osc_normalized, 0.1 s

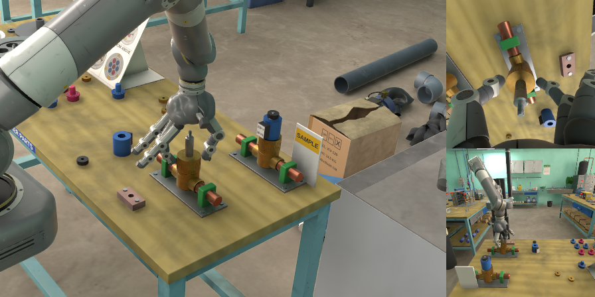R 627 106 107, 0 0 -100, -89 45 0, 64, tips 0 -45 176, 30 123 159, 0 43 178, -30 123 159. Camera -273 -842 932, 62 58 -52, 71 -70 7

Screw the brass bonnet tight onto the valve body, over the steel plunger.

[0.000, 0.000, 0.000, -0.001, 0.001, 0.203, 0.15, 0.000, 0.000, 0.000, 0.000, 0.000, 0.000, 0.000, 0.000, 0.000, 0.000, 0.000, 0.000]
